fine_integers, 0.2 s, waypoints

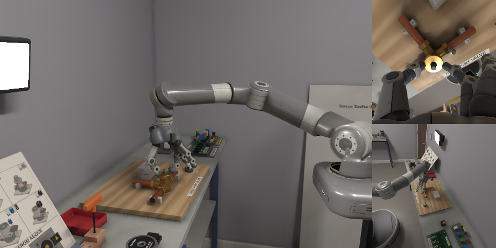R 702 -27 967, 0 0 -100, -72 -69 0, 41, tips 0 -33 175, 30 114 166, 0 31 178, -30 112 166. Base. Camera 443 1036 1379, 16 -96 -21, -99 -16 -1
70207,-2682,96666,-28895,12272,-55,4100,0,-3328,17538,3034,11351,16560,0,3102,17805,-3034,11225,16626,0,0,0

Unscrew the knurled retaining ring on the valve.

70202,-2662,96501,-31419,-1389,-31,2596,0,-2905,17449,3034,11400,16527,0,2407,17655,-3034,11334,16519,-4,0,5
